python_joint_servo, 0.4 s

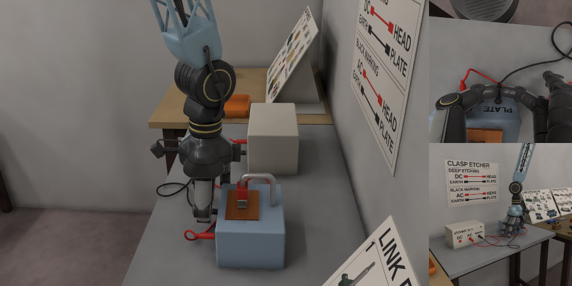R joints 6 44 10 123 -22 18 -52, 575 23 41, -4 0 -100, 26 96 -1, 3, tips 0 -17 157, 30 95 176, 0 10 160, -30 94 176. Torso joints 580. Camera 502 -650 547, 13 88 -46, 99 -17 -5
arm.servo_j([0.106, 0.764, 0.171, 2.140, -0.386, 0.310, -0.912])
arm.gripper.move(0.003)
arm.move_thumb(0.000, -0.017, 0.157)
arm.move_index(0.030, 0.095, 0.176)
arm.move_middle(0.000, 0.010, 0.160)
arm.move_ring(-0.030, 0.094, 0.176)
torso.move(0.580)

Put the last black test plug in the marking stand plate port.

arm.servo_j([0.104, 0.765, 0.171, 2.139, -0.387, 0.309, -0.911])
arm.move_thumb(0.000, -0.018, 0.157)
arm.move_index(0.030, 0.094, 0.177)
arm.move_middle(0.000, 0.010, 0.159)
arm.move_ring(-0.030, 0.095, 0.176)
